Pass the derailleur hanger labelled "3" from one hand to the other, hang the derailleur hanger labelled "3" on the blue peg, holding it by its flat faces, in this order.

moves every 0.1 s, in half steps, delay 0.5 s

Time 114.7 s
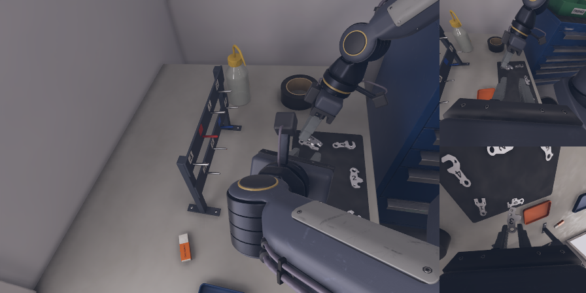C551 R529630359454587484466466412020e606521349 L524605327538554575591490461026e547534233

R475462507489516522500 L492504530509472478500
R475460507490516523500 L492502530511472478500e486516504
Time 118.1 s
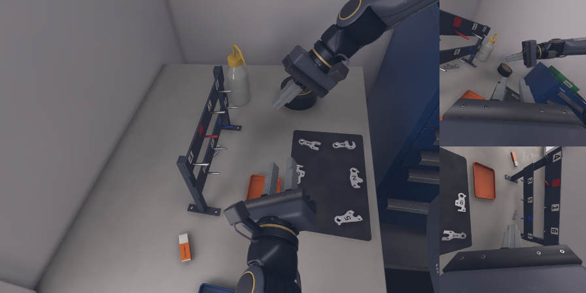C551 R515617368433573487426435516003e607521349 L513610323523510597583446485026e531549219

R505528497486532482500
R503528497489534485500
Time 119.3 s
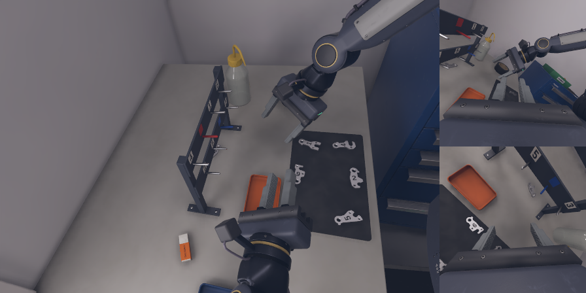C551 R514635368454589506449468580076e588522345 L513610319527507596582446481026e530550218

R467516498496532520500
R466514499494532522500
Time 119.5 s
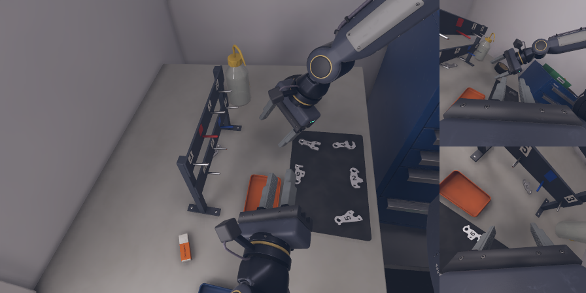C551 R511637368454588511461468586076e583523342 L513610319527507596582446481026e530550218

R467514498494530522500
R466514496494528524500
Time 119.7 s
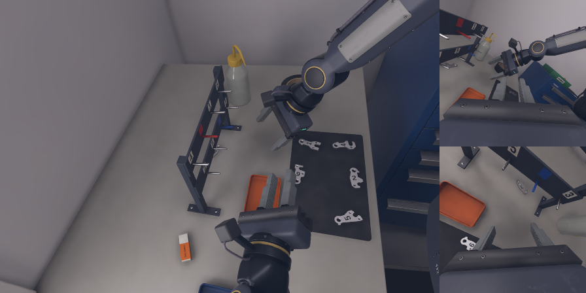C551 R509639368452586515471468590076e580524341 L512610319527507596582446481026e530550218

R466514499495528527500
R467512501495526527500e469532523
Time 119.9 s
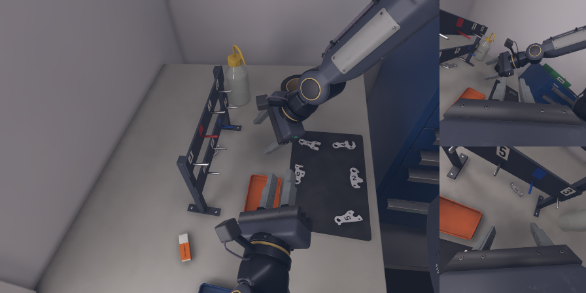C551 R505641367449583520485468594076e576526340 L512610319527507596582446481026e530550217

R469512499493526526500e467534519
R470510500493524529500e470538522
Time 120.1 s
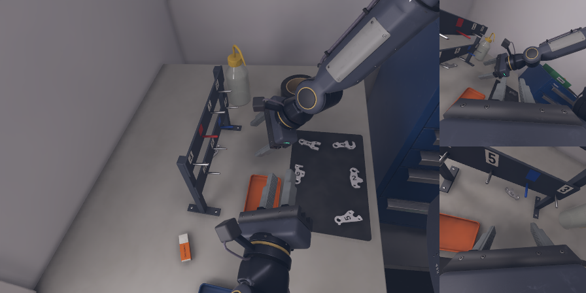C551 R500643367444579526502470595076e572529343 L513610319527507596582446481026e530550217

R475510504495524530500e470540524
R478510504495524530500
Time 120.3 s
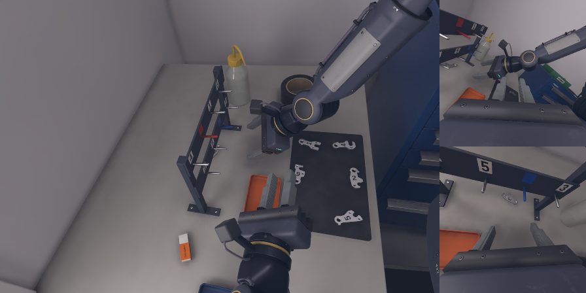C551 R497645367440574530515473595076e569533347 L513610319527507596582446481026e530550217

R479508506495522530500
R481508507495522530500
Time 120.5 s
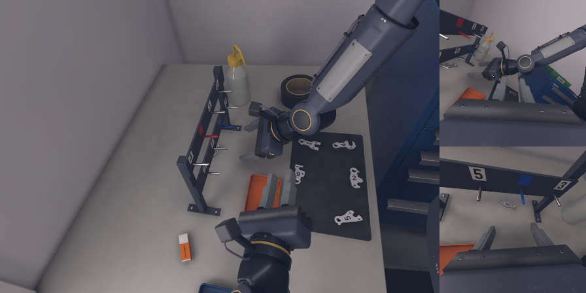C551 R493647367436569534527478594076e565536349 L513610319527507596582446481026e530550218

R482506508496520529500
R471508509498512520500
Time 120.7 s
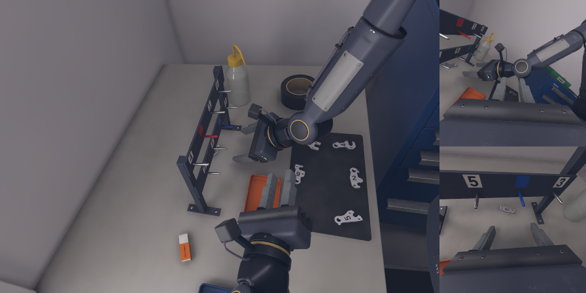C551 R491648368433564538535482592076e564538350 L513610319527507596582446481026e530550217

R462510509
R466508508
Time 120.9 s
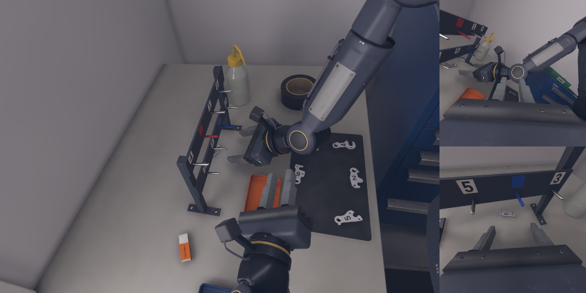C551 R487649369429555544547491588076e559545353 L513610319527507596582446481026e530550218

R478508504
R490504502
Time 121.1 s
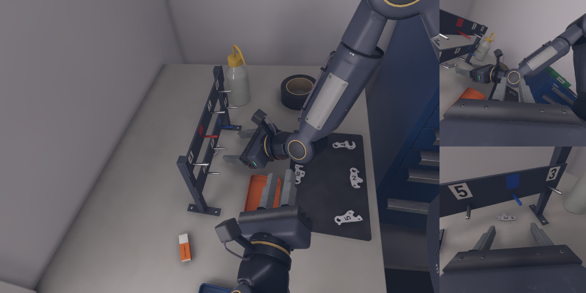C551 R485650370427549548554498584076e556550355 L513610319527507596582446481026e530550218

hold
hold
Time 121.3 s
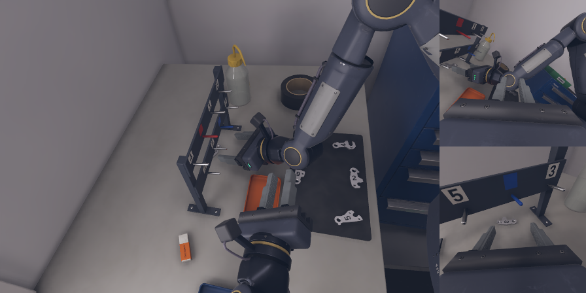C551 R481652371426546549556500583076e554553355 L513610319527507596582446481026e530550217

hold
R490502499500500500496
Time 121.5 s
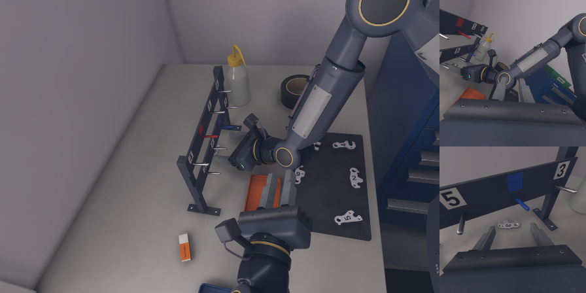C551 R478653371426546549556500583076e552554355 L513610319527507596582446481026e530550217

R479504503
R473508506
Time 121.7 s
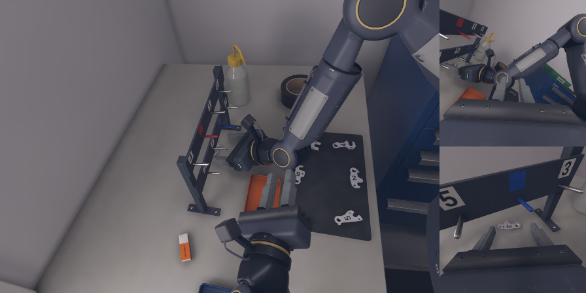C551 R478653372426546549556500583076e552555355 L513610319527507596582446481026e530550217

R475510504
R483510504
R492510501
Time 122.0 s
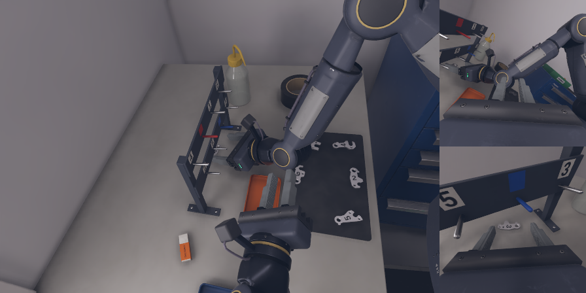C551 R477653372426546549556500583076e552555355 L513610319527507596582446480026e530550217

hold
R501500499
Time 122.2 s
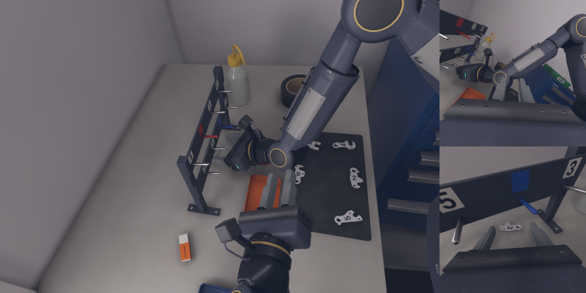C551 R475654372426546549556500583072e551556355 L513610319527507596582446481026e530550217

hold
R501500499500500500494
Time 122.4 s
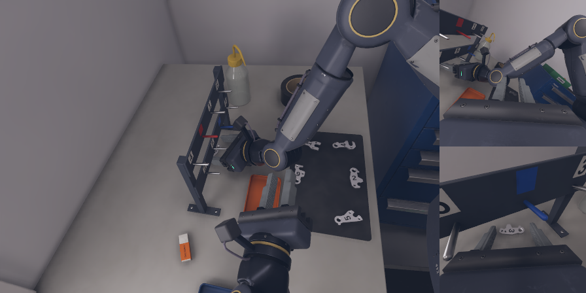C551 R472655373426546549556500583072e549559355 L512610319527507596582446481026e530550218

hold
hold
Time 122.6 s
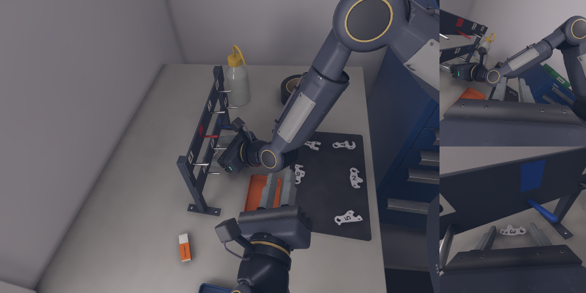C551 R471656373426546549556500583072e549559355 L513610319527507596582446481026e530550217

R501500499500500500494
hold
R500500500500500500494
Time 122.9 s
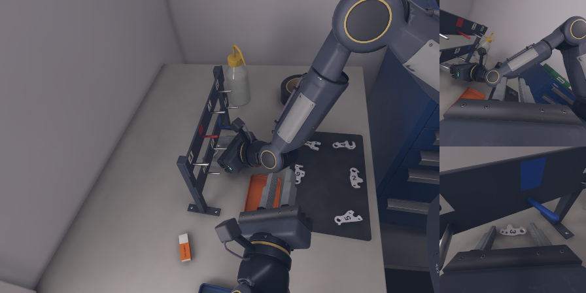C551 R471656373426546549556500583072e549559355 L513610319527507596582446480026e530550218

hold
R501500499500500500494
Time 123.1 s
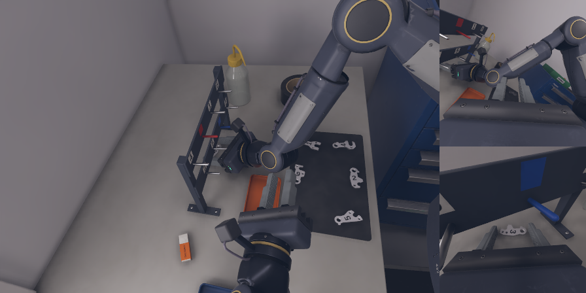C551 R471656373426546549555500583067e549559355 L513610319527507596582446480026e530550218

hold
hold
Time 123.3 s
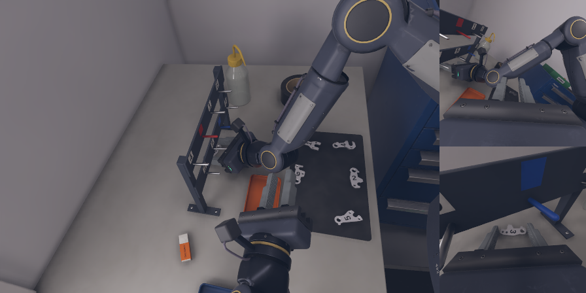C551 R471656373426546549555500583061e549559355 L513610319527507596582446480026e530550218

hold
hold
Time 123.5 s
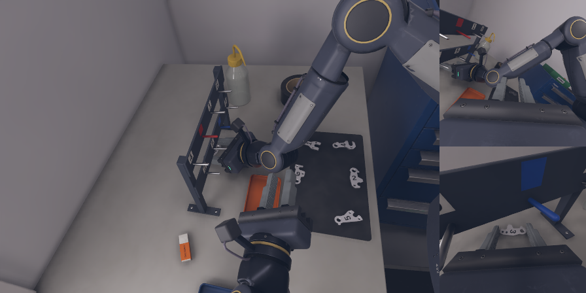C551 R471656373426546549556500583058e549560355 L513610319527507596582446480026e530550218

R511494497e501490493
R522486493500500497500
R542482489
R559484485
R566484483
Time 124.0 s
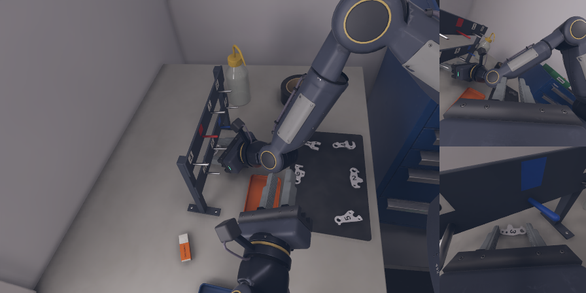C551 R471656373426546549556500583058e549560355 L513610319527507596582446480026e530550218

R564484482
R550482483504494504500
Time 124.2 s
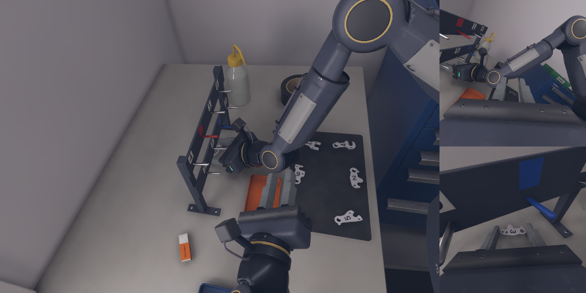C551 R473655372426547549555500583058e550557354 L512610319527507596582446480026e530550218

R534480482510484506500e518496519
R523480483516476506500e522504530
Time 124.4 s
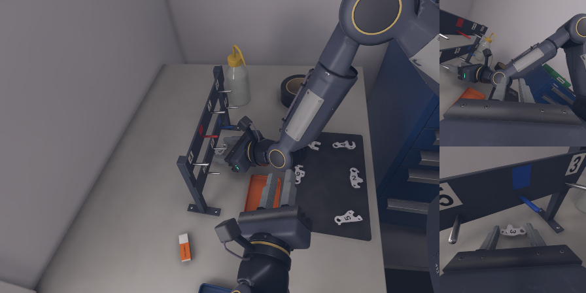C551 R479654371427547549556499583058e552554355 L513610319527507596582446480026e530550217

R517478483517472507500
R513476482519470509500
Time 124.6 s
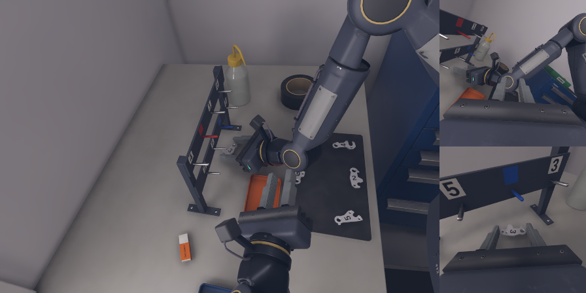C551 R486652369427547549555500583058e555552356 L513610319527507596582446480026e530550217

R514476481519470509500
R514478481519470509500
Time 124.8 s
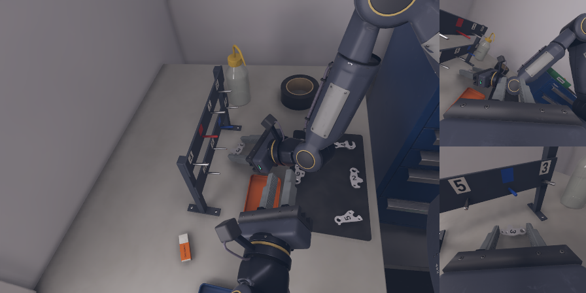C551 R490650367423544547551498586058e557551357 L513610319527507596582446480026e530550218

R512478481519470509500
R513476479519470509500 L503500500
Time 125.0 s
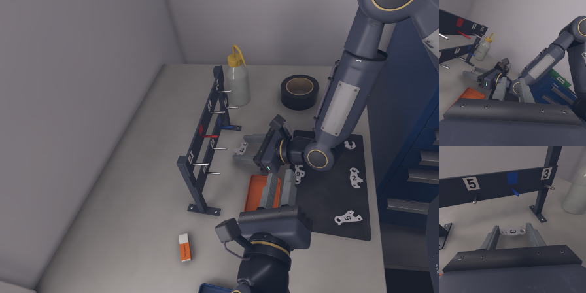C551 R492649366419540543544494589058e558551359 L513610319527507596582446480026e530550218

R514476481519470509500 L503502500
R516476479520470510500 L503502500
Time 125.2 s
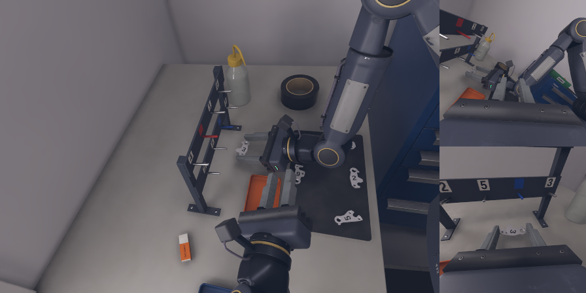C551 R493646364412533534532488594058e561551362 L513610319527507596582446480026e530550218

R514478478519470509500 L503504503
R514478478519468509500 L502506504
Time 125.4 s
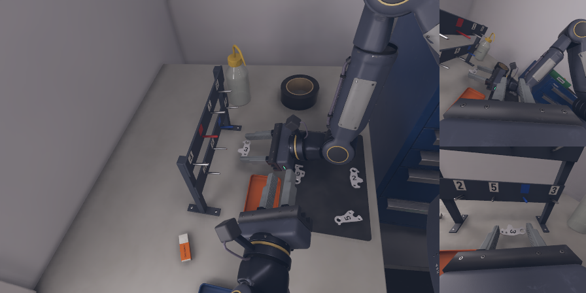C551 R495644362409529528524483596058e561551363 L513610319527507596582446480026e530550218

R516478479519470509500e509494502 L503508505
R517478478519470509500 L503508505
